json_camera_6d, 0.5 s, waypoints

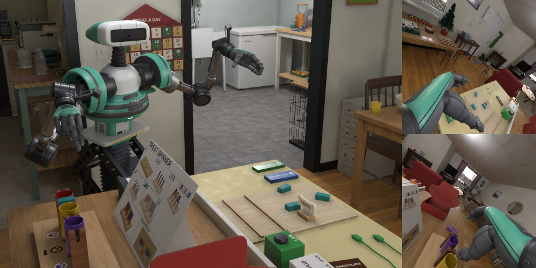R -352 31 1329, 21 97 -14, 26 -19 -95, 78, tips 15 0 124, 24 93 125, 6 94 125, -10 40 66, -22 39 60. L 198 -285 1960, 2 66 -75, -99 -8 -9, 96, tips 15 12 123, 21 -106 124, 4 -106 125, -13 -107 122, -28 -104 102. Base. Camera 1592, -1 -95 -32
{"right": {"position": [-0.352, 0.031, 1.329], "rotation": [0.943, -0.157, 0.292, 0.261, -0.194, -0.946], "gripper": 0.078, "thumb": [0.015, 0.000, 0.124], "index": [0.024, 0.093, 0.125], "middle": [0.006, 0.094, 0.125], "ring": [-0.010, 0.040, 0.066], "little": [-0.022, 0.039, 0.060]}, "left": {"position": [0.198, -0.285, 1.960], "rotation": [0.121, -0.750, -0.650, -0.993, -0.079, -0.093], "gripper": 0.096, "thumb": [0.015, 0.012, 0.123], "index": [0.021, -0.106, 0.124], "middle": [0.004, -0.106, 0.125], "ring": [-0.013, -0.107, 0.122], "little": [-0.028, -0.104, 0.102]}, "base": [0.000, 0.000, 0.000]}

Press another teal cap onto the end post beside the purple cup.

{"right": {"position": [-0.352, 0.030, 1.329], "rotation": [0.943, -0.154, 0.294, 0.263, -0.195, -0.945], "gripper": 0.078, "thumb": [0.015, 0.000, 0.124], "index": [0.024, 0.094, 0.125], "middle": [0.006, 0.093, 0.125], "ring": [-0.010, 0.040, 0.066], "little": [-0.022, 0.039, 0.060]}, "left": {"position": [0.199, -0.285, 1.960], "rotation": [0.121, -0.751, -0.649, -0.993, -0.081, -0.091], "gripper": 0.096, "thumb": [0.015, 0.012, 0.123], "index": [0.021, -0.106, 0.124], "middle": [0.004, -0.106, 0.125], "ring": [-0.013, -0.107, 0.122], "little": [-0.028, -0.104, 0.102]}, "base": [0.043, 0.072, 0.037]}
